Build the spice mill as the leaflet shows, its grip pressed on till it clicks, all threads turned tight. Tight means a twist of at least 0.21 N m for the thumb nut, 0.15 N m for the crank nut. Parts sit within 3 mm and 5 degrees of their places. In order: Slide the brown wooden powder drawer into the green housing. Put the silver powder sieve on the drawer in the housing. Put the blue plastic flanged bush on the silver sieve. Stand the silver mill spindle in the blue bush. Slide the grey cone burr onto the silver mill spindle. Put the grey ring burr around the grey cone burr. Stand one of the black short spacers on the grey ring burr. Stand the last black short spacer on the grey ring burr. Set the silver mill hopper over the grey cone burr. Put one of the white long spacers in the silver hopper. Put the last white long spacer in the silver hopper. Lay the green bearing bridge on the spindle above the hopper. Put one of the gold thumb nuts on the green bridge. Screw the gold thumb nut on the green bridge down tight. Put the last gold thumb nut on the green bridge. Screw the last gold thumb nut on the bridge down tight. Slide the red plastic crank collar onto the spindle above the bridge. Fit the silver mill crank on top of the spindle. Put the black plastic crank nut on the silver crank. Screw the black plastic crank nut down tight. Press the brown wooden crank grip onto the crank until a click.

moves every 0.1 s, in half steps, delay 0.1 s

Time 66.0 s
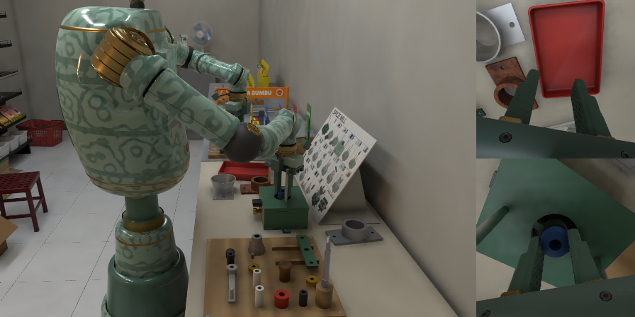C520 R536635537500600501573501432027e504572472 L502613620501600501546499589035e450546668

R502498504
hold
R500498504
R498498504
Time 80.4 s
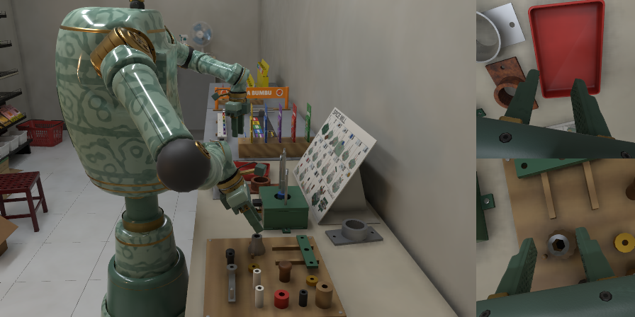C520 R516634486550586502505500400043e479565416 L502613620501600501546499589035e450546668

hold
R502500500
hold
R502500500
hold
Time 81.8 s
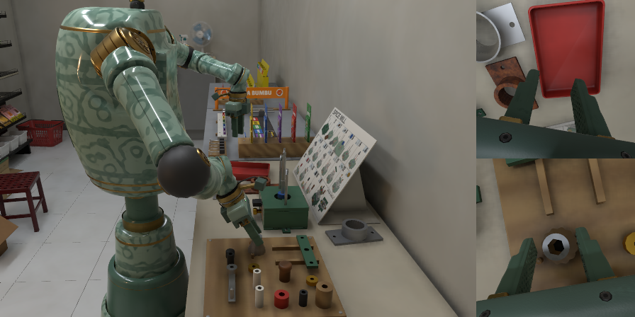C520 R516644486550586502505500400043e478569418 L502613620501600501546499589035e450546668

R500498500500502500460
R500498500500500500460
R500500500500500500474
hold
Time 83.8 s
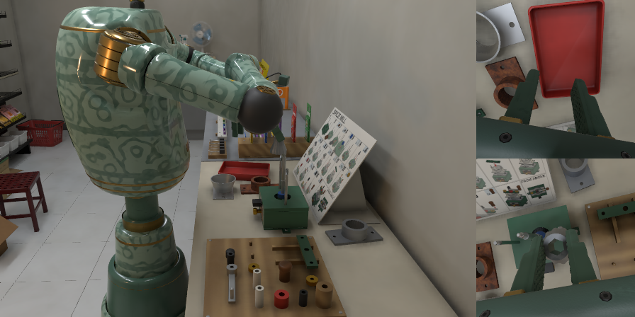C520 R534586529549587501503500400023e514549456 L502613620501600501546499589035e450546668

R525498561
R513498533
hold
R500498500502500500500
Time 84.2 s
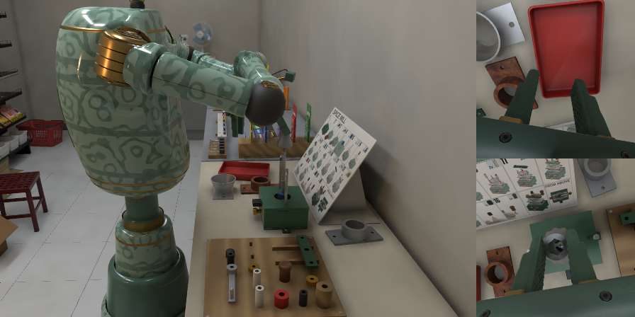C520 R538586537550587502503500400023e515549464 L502613620501600501546499589035e450546668

hold
R500502498
R500518500500498500500
R500534500
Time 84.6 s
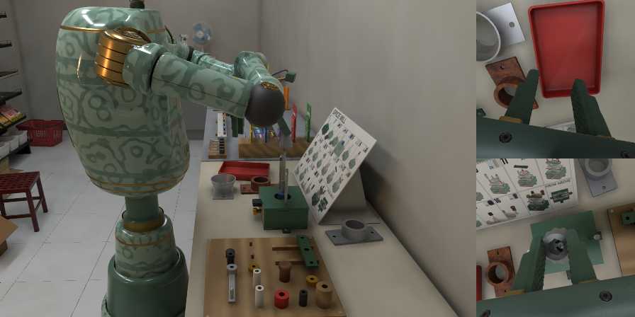C520 R538587537549587503504501400023e515549464 L502613620501600501546499589035e450546668

R498546500e484542497
R498548500
R498550500
R498550498
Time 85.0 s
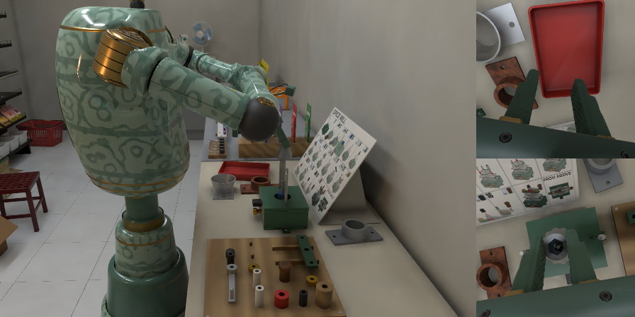C520 R538597537549587503504501400023e512557464 L502613620501600501546499589035e450546668

R498550498
R500550500
R498548500
R498542500
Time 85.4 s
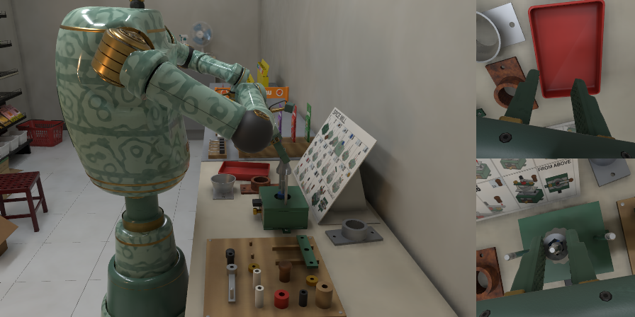C520 R538609537549587503504501400023e509564463 L502613620501600501546499589035e450546668

R498528498
R498516498
R498506500
hold
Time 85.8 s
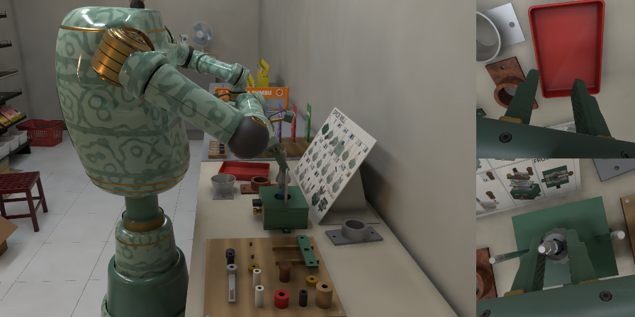C520 R538615537549587503504501400023e507567463 L502613620501600501546499589035e450546668

hold
hold
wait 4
R498514500
R498530500
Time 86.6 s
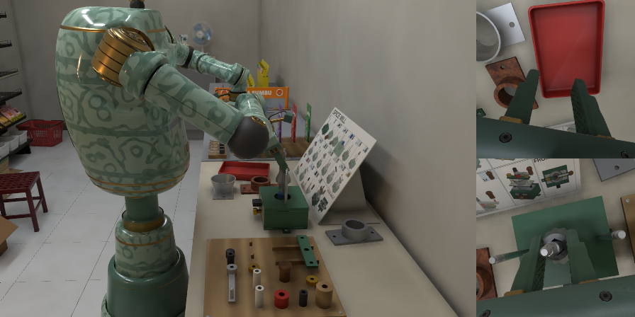C520 R538615537550587503504501400023e507567463 L502613620501600501546499589035e450546668

R498536498
R498534498
R498526500
R498514500
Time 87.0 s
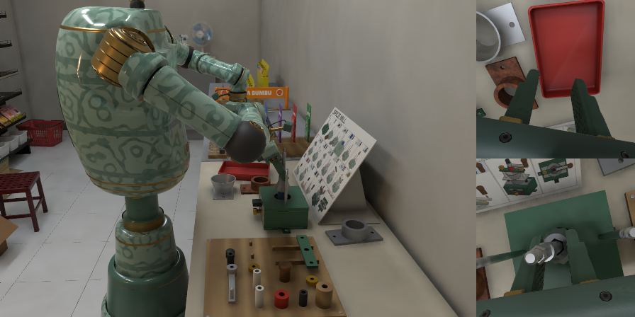C520 R538623537550587503504501400023e505570463 L502613620501600501546499589035e450546668

R498506500
hold
hold
hold
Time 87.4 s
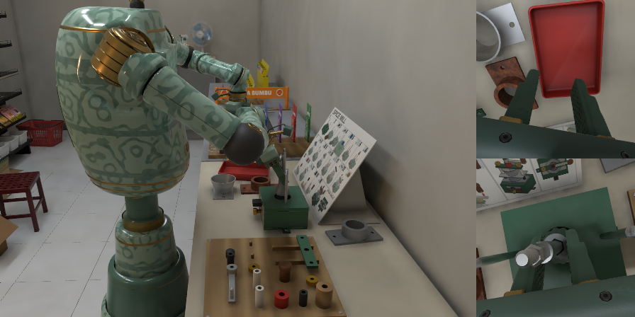C520 R538624537550587503504501400023e505571463 L502613620501600501546499589035e450546668

hold
hold
hold
hold
R500502500500500500513 L500472498492522496500
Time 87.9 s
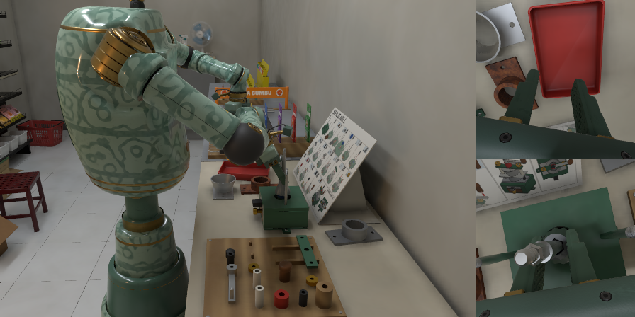C520 R538624537550587503504501400023e505571463 L502613620501600501546499589035e450546668

R498498500 L502442496484546489500
R484476499 L502426494481558485500
R468450497 L502424494481562485500
R453432486500500502500 L500420494481564483500
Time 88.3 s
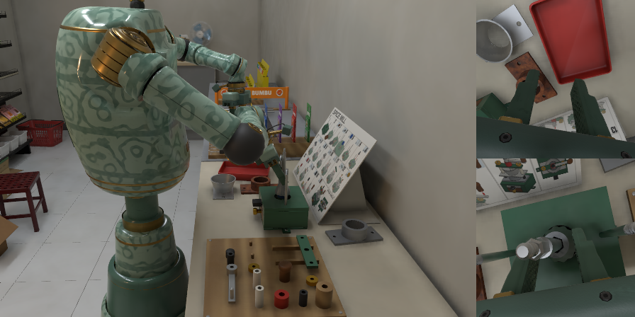C520 R535621537550587503505501400036e505570463 L502601619506599489573503568035e443534671

R443424470500502504500 L500420494479564483500
R451434436500504510500 L500428494481558485500
R466452402499506518500 L500442494484548489500
R477462385499508522500 L500466494490528494500
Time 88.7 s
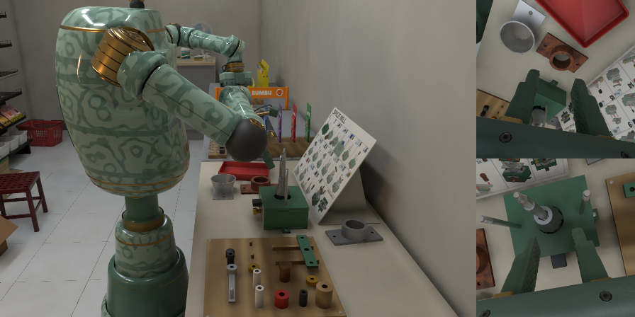C520 R526608530547588503503501400036e506566456 L502586618508596473594501533035e438525672

R477462381501508522500
R477462383501508522500e459456388
R477462383499508522500e449454392
R477462383499508522500
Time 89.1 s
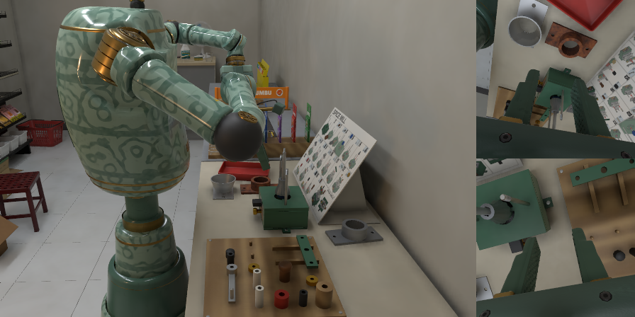C520 R521600505532595502498503400036e500557432 L502582617507594468598500521035e437523672

R477462383499508522500
R477462383499506522500
R475462385499506522500
R475462387499508520500
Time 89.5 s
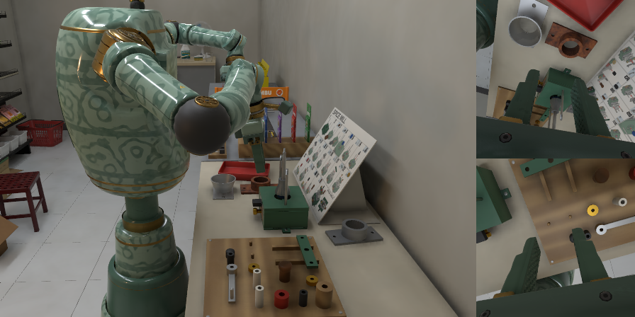C520 R515591477515599501492502400036e480542407 L502582617507594468598500521035e437523672

R479464391501508520500
R482470409501506518500
R487476431499504514500
R494486462
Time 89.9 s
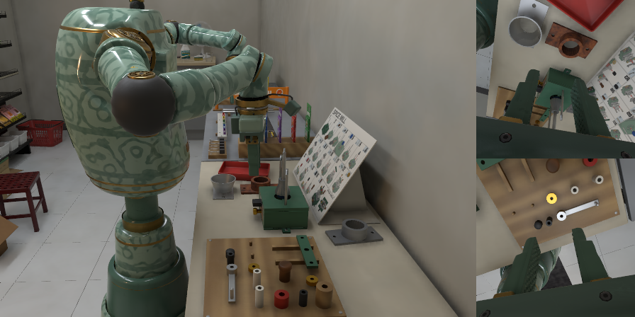C520 R511584456502600501487502401036e464532398 L502582617507594468598500521035e437523672

hold
hold
hold
hold
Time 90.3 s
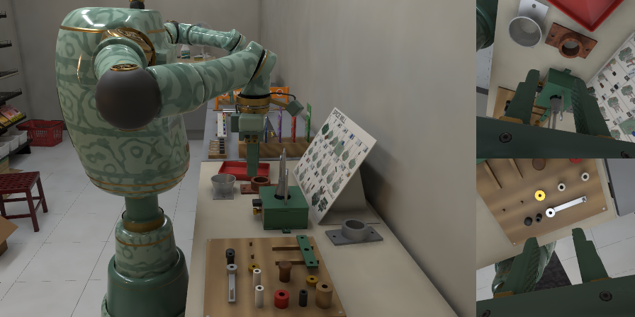C520 R511583453500600501487501401036e462532398 L502582617507594468598500521035e437523672

L500500500
R500506500 L500506500
R500516500e500520500 L500516502e502512500
R500528500e502534500 L500528500e502524500
R500538500e502540498 L500538500e502528500
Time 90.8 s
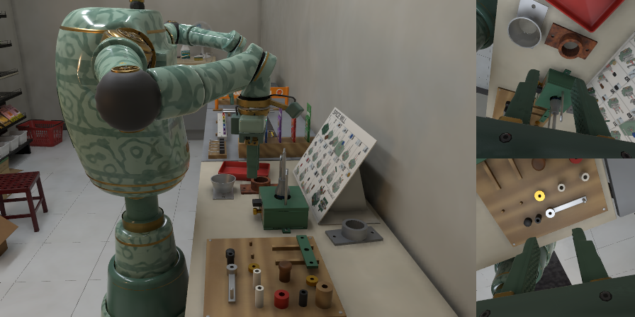C520 R511585453500600501487501401036e463534398 L502584617507594468598500521035e437525672

R500546498e502544498 L500546500e504530500
R500554500e502548498 L500554500e504534500
R500550500e502546498 L500548502e504532500
R500542500e502540498 L500542500e504526500
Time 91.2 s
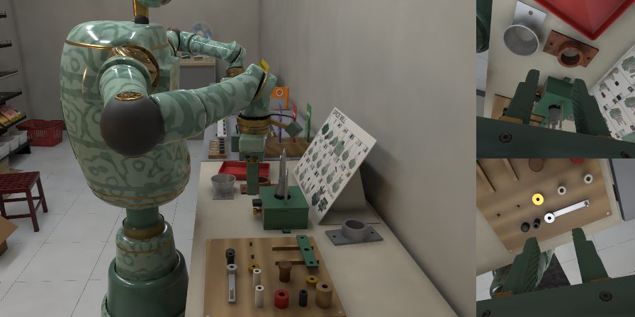C520 R511597453500600500487501401036e463546398 L502596617507594468598500521035e438533672

R500536500500502502500e502536498 L500536500e502524498
R498534500e502534498 L498534500e504522498
R498532500500500500500e502530498 L498530500e504518498
R500532500e502532498 L498534500500500502500e504518498
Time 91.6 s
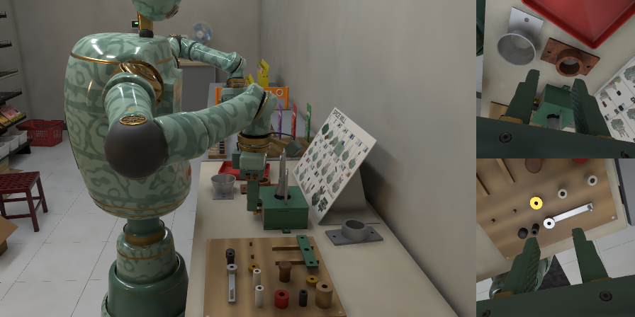C520 R511604453499600501486501401036e464552398 L503603617507594468598500521035e438537672

R500538500e502536498 L500538500e506522498
R500542500e502538498 L502540500e504522498
R500540500e502538498 L500540500e502520496
R500540500e502540498 L498542500e502520496
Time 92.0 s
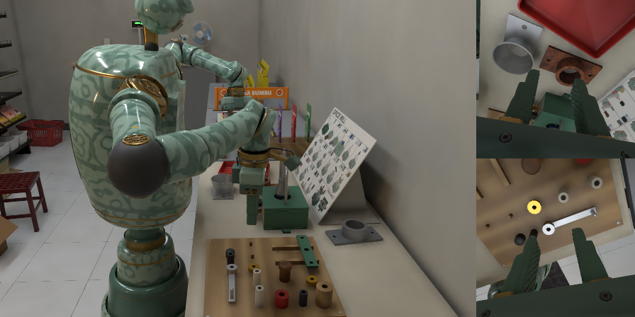C520 R511612453500600501486501401036e464559397 L503611617506595468598501521035e439542671

R498542500e502538498 L500542500e504520496
R498544500e502538498 L500544500e504520494
R500544500e502538498 L500544502e504518494
R500542500e502536498 L500542500500500498500e504516492
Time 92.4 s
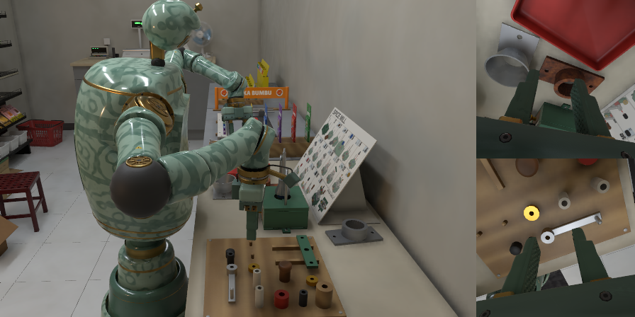C520 R511623453500600501486501401036e465570397 L502622617506595468598501521035e441547670

R498536500e502532498 L498536500e502512490
R498526500e500526498 L498526500e500506490
R498514500e498514498 L498512500e500500492
Re498504500 Le500496496
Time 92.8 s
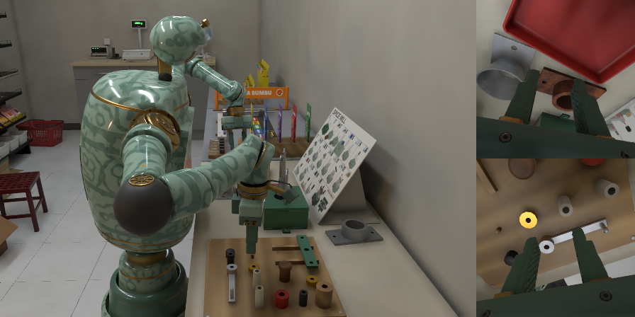C520 R511629453500600501486501401036e465575396 L502629617507594468598500521035e441549669

hold
hold
R500500500500500500500
R500500500
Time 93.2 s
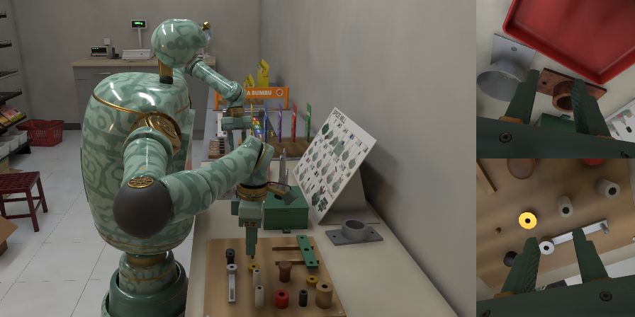C520 R511630453500600501486501401036e465575396 L502629617507594468598500521035e441548668

R506502504498510498540
R523504515496538496540
R539504524494562494540
R545506528492570494517
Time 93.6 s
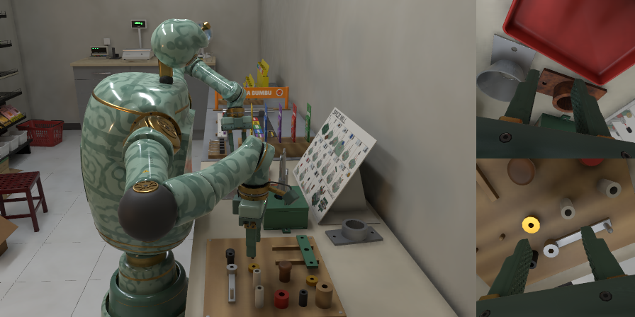C520 R514630455502600499467499405078e472582398 L502629617507594468598500521035e441548668

R545506528492572494500
R543506528492574494500
R541506528494574494500
R543506528492574494500
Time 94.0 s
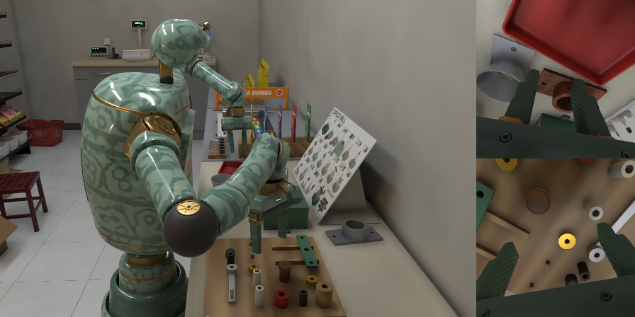C520 R523632461503600492423497436086e487589405 L502629617507594468598500521035e441548668

R543504528492574494500
R541504528492572496500e560500539
R539504528492574498500
R539506530492574498500
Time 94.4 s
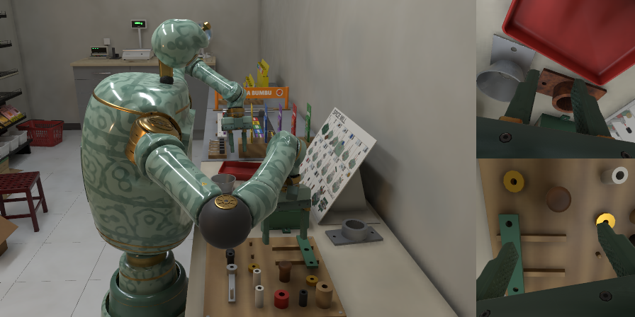C520 R533633467499599485401497486086e501588413 L502629617507594468598500521035e441548668

R539504530492572500500
R539504530494572502500
R539504530494574502500
R537506530492572504500e540488544 L500500500
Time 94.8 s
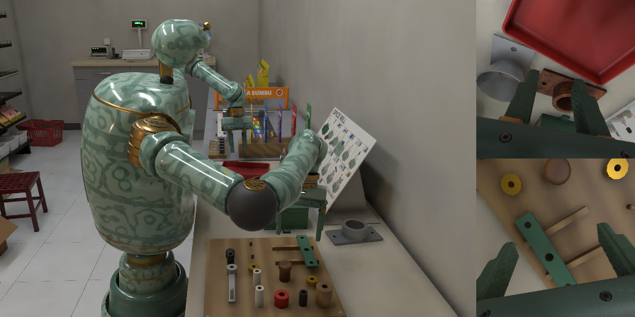C520 R540634473490598482406497534086e509585420 L502629617507594468598500521035e441548668

R537504532494572506500
R539504534494572506500
R539504534494572506500
R537504534496572506500
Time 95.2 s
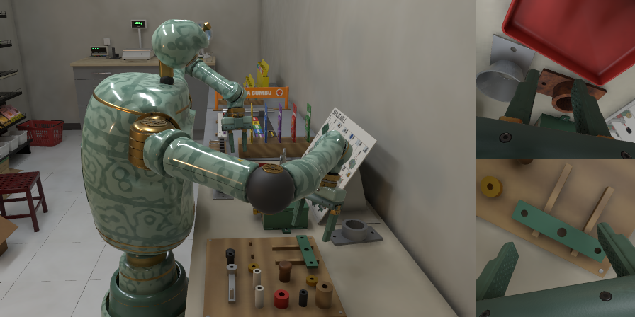C520 R550635481474596486444497583086e520580432 L502629617507594468598500521035e441548668

R539504534498572506500
R541504536498572508500
R540504538500572508500e515506533
R540504538502572506500
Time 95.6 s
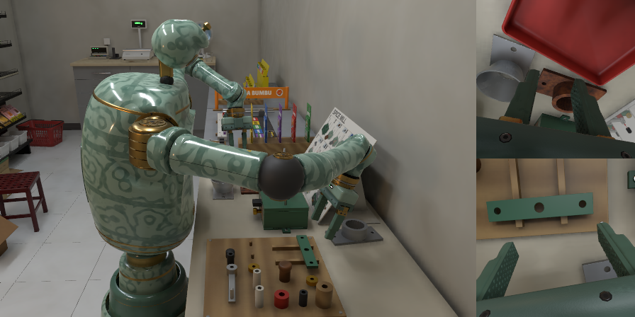C520 R559636489465594501496498600086e524579441 L502629617507594468598500521035e441548668

R541506536504572506500
R543506536504572506500
R544506538506572506500
R546504538506572506500
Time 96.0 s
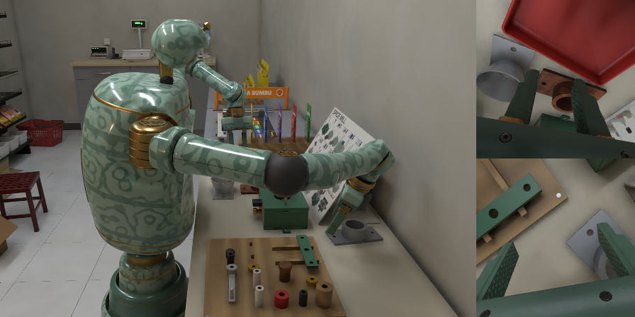C520 R567637496465592519543497590086e526580445 L502629617507594468598500521035e441548668

R544504538506572506500
R546504538508572506500
R547504534508570506500
R547504532506568506500
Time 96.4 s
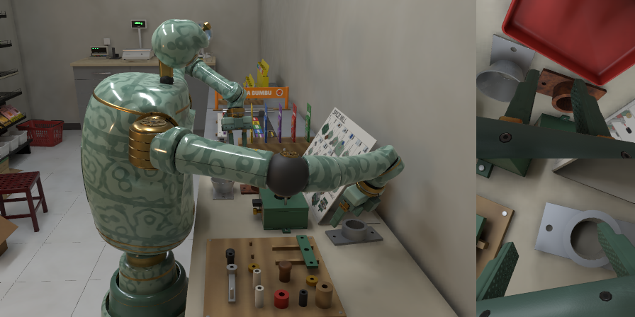C520 R579639505478588542587498549086e527582448 L502629617507594468598500521035e441548668

R537504528506556504500
R517502515504530500500
R504500502
hold
